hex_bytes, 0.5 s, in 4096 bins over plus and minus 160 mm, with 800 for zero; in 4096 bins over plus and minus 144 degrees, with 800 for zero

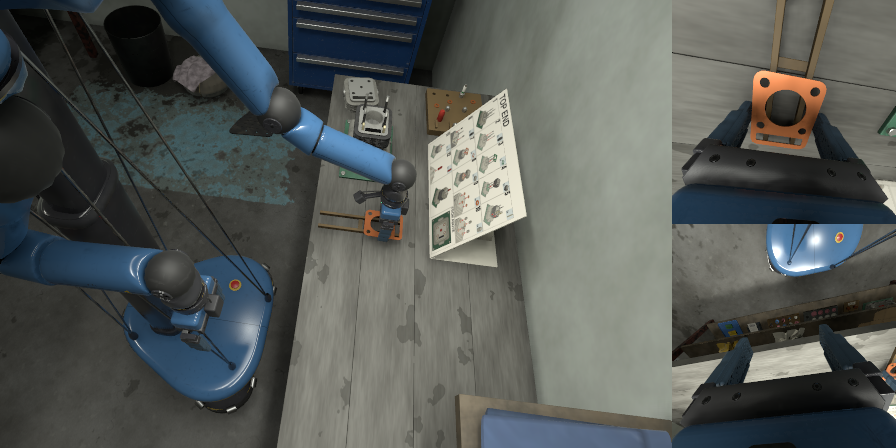R -187 853 270, 10 99 -1, 13 0 99, 94. L 218 1016 616, 0 100 0, 13 0 99, 86. Base. Camera 1046, 7 86 51, 100 -8 0

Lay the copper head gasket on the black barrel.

8008008008008008000005A57E83CA8027FC93F1DF800800800
